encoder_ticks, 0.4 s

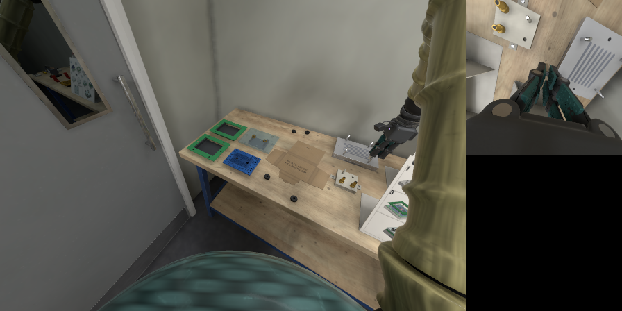R joints 138 4 -43 100 33 -49 55, 646 -607 136, 0 0 -100, 91 -41 0, 7. Torso joints 594. Base. Camera 132 3 597, 72 3 -70, 4 -100 0
3619,2099,1561,3190,2423,1488,2669,7,594,0,0,2048

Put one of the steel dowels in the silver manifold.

3552,2176,1564,3006,2382,1419,2612,0,595,0,0,2048
